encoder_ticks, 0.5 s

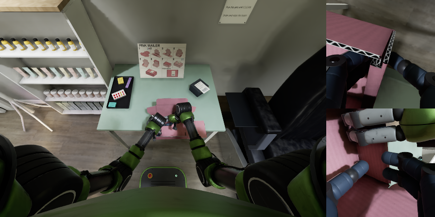R joints -15 3 89 12 -92 -76, 458 13 96, -5 78 -62, 2 62 78, 17, tips 0 -25 145, 12 10 143, -12 9 143. L joints -30 1 85 -22 -104 -53, 407 50 19, 3 -21 -98, -15 97 -21, 5, tips 0 16 144, 12 -5 145, -12 -8 145. Torso joints 747. Base. Head 0 60. Camera 100 0 935, 50 0 -87, 0 -100 0
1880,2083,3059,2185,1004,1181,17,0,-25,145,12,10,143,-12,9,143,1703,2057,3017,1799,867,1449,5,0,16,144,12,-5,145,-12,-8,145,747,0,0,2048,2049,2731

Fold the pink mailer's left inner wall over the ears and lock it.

2117,1919,3243,2265,909,1066,30,0,-25,145,12,22,146,-12,23,146,1717,2054,3019,1790,884,1411,0,0,-12,128,12,16,133,-12,15,133,747,0,0,2048,2049,2731
